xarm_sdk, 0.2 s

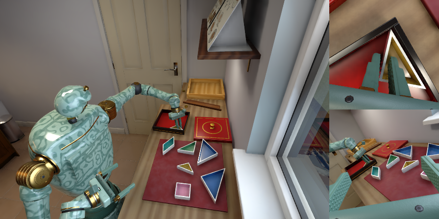R 398 -102 258, 40 91 -7, 89 -41 -20, 110. L 435 528 33, 24 -26 -94, -64 -77 5, 14. Base. Camera 778 -472 903, -34 76 -56, 93 36 -7
right.set_servo_cartesian([398.0, -102.5, 258.5, -109.2, -77.7, -4.8])
right.set_gripper_position(850)
left.set_servo_cartesian([434.6, 528.1, 33.4, 177.0, -20.4, -38.6])
left.set_gripper_position(107)
base.move(0.0, 0.0, 0.0)

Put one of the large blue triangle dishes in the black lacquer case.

right.set_servo_cartesian([398.1, -102.4, 258.5, -109.2, -77.7, -4.8])
left.set_servo_cartesian([435.0, 528.2, 35.9, 176.9, -20.4, -38.6])
base.move(0.2, 0.0, 0.0)
